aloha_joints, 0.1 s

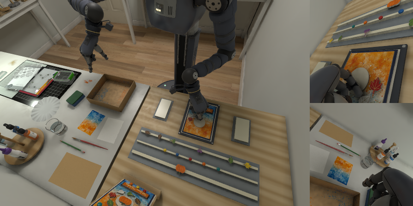R joints 78 53 -80 129 49 -85 75, 481 -167 242, 0 0 -100, 100 0 0, 65, tips 15 -8 124, 15 99 126, 6 44 74, -10 40 66, -21 39 59. L joints -20 14 -5 125 -25 -91 69, 343 331 5, 0 3 -100, -48 -88 -3, 7, tips 18 -31 107, 18 -61 108, 6 -44 64, -10 -42 58, -22 -41 52. Torso joints 718. Base. Camera 726 445 705, -39 -41 -83, -60 79 -11
[-0.352, 0.245, -0.089, 2.182, -0.440, -1.584, 1.206, 0.07, 0.018, -0.031, 0.107, 0.018, -0.061, 0.108, 0.006, -0.044, 0.064, -0.010, -0.042, 0.058, -0.022, -0.041, 0.052, 1.357, 0.923, -1.391, 2.259, 0.854, -1.492, 1.315, 0.67, 0.015, -0.008, 0.124, 0.015, 0.099, 0.126, 0.006, 0.044, 0.074, -0.010, 0.040, 0.066, -0.021, 0.039, 0.059, 0.718, 0.000, 0.000, 0.000]

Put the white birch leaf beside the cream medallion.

[-0.348, 0.239, -0.077, 2.200, -0.407, -1.605, 1.189, 0.16, 0.017, -0.025, 0.107, 0.017, -0.068, 0.108, 0.006, -0.044, 0.067, -0.010, -0.042, 0.060, -0.022, -0.041, 0.054, 1.357, 0.923, -1.391, 2.259, 0.854, -1.492, 1.315, 0.67, 0.015, -0.008, 0.124, 0.015, 0.103, 0.124, 0.006, 0.044, 0.074, -0.010, 0.040, 0.065, -0.021, 0.039, 0.059, 0.718, 0.000, 0.000, 0.000]
